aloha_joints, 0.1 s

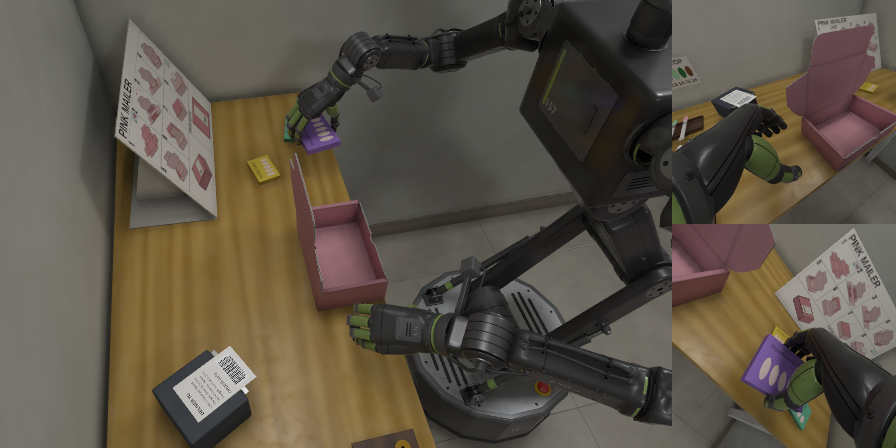R joints 17 45 -13 111 38 -76 9, 485 -320 860, 3 -11 -99, 97 23 0, 79, tips 15 -1 124, 21 93 125, 4 94 126, -13 93 121, -28 89 109. L joints 32 64 -46 109 79 -32 26, 478 197 887, 0 -57 -82, -97 20 -14, 64, tips 15 -7 125, 21 -86 125, 4 -87 125, -12 -87 122, -27 -89 109. Torso joints 413. Base. Camera 688 620 1680, -17 -62 -77, -97 23 4
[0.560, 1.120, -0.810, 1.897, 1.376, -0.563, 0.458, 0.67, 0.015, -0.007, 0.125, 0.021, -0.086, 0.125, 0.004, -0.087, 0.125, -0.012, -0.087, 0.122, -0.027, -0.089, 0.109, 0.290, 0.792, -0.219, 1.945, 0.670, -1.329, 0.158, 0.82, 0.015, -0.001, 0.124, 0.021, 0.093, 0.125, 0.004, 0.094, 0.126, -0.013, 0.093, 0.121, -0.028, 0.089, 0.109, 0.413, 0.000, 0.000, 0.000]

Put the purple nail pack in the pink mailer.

[0.560, 1.120, -0.810, 1.897, 1.376, -0.563, 0.457, 0.67, 0.015, -0.007, 0.125, 0.021, -0.086, 0.125, 0.004, -0.087, 0.125, -0.012, -0.087, 0.122, -0.027, -0.089, 0.109, 0.332, 0.817, -0.235, 1.945, 0.798, -1.320, 0.024, 0.67, 0.015, 0.016, 0.125, 0.021, 0.083, 0.126, 0.004, 0.090, 0.126, -0.012, 0.091, 0.122, -0.028, 0.089, 0.109, 0.413, 0.000, 0.000, 0.000]
